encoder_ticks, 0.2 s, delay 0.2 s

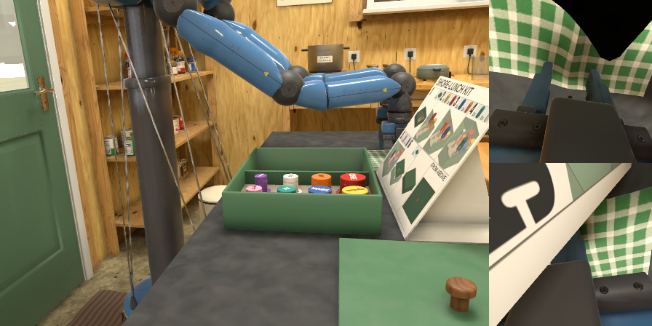R joints -14 45 49 0 -95 104, 666 -74 13, 0 0 -100, -100 0 0, 2. L joints -11 45 53 0 -98 -78, 667 97 29, 0 0 -100, -100 0 0, 46. Torso joints 612. Base. Camera 475 -1290 357, -21 94 -27, 98 20 -5
1894,2564,2609,2048,972,3228,2,1918,2556,2655,2049,930,1155,46,612,0,0,2048

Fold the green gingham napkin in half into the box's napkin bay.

1894,2563,2602,2048,978,3228,5,1918,2557,2640,2049,943,1155,46,612,0,0,2048
